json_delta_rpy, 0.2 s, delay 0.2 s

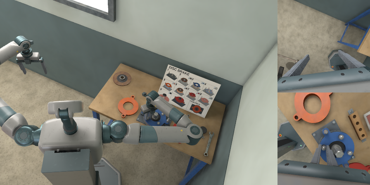R 316 -470 69, 0 0 -100, 35 -94 0, 20. L 595 323 270, 0 0 -100, 0 -100 0, 128. Base. Camera -464 -218 1442, 59 -12 -80, -8 -99 8

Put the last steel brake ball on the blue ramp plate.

{"right": {"position": {"x": 0.0, "y": 0.1, "z": -1.0}, "grip": 0.27}}
